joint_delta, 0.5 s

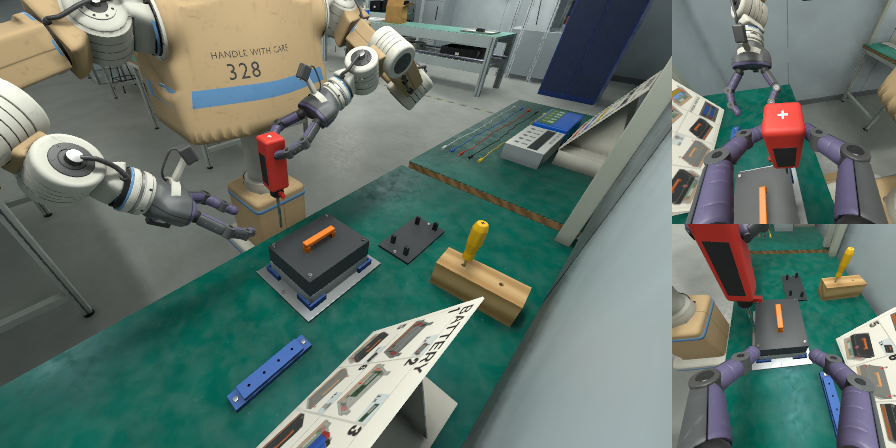R joints 44 75 -47 116 -56 24 140, 332 -252 252, 11 76 -64, 99 -14 0, 57, tips 0 -36 146, 0 37 147. L joints 57 10 -55 110 -63 -9 160, 278 -128 328, -13 -88 -47, -99 15 0, 35, tips 0 26 146, 0 -25 146. Torso joints 598. Base. Camera 738 -422 578, -55 55 -63, 70 71 2

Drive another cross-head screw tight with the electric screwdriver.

R500500500501501499501500i500500500 L481459466414532507411485t500469486i500542480 B500500500
